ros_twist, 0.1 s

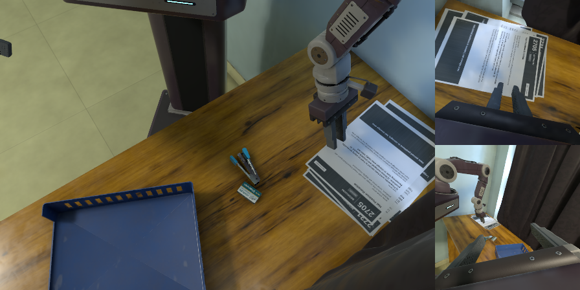R 423 -150 409, 9 97 -24, 88 4 47, 110. L 250 482 49, 25 32 -91, 78 -62 0, 23. Camera 692 286 792, -45 -11 -89, -19 98 -3

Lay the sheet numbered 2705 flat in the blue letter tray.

right_twist: {linear: {x: 0.000, y: 0.000, z: 0.000}, angular: {x: 0.00, y: 0.00, z: 0.00}}
right_gripper: {position: 0.110}
left_twist: {linear: {x: -0.004, y: 0.011, z: -0.070}, angular: {x: 0.00, y: 0.00, z: 0.00}}
left_gripper: {position: 0.023}
